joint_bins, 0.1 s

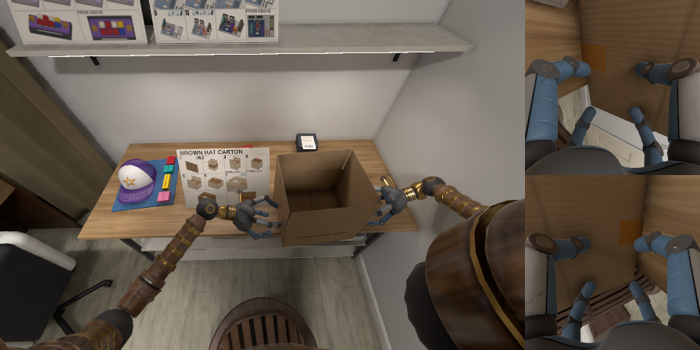R joints 91 66 -112 67 132 -85 105, 466 -534 98, 6 86 -50, -73 -30 -61, 99, tips 0 -59 179, 59 0 179, 0 59 179, -59 0 179. L joints 66 24 -103 102 75 -61 161, 496 -127 97, -5 -87 -50, 68 -40 62, 100, tips 0 60 179, 60 0 179, 0 -59 179, -60 0 179. Torso joints 450. Base. Camera 107 -17 908, 61 -11 -78, -18 -98 0

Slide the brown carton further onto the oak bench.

129 128 128 131 128 129 129 130 128 128 128 128 128 128 128 128 128 128 128 128 127 127 128 128 127 128 129 131 128 128 128 128 128 128 128 128 128 128 128 128 128 128 128 128
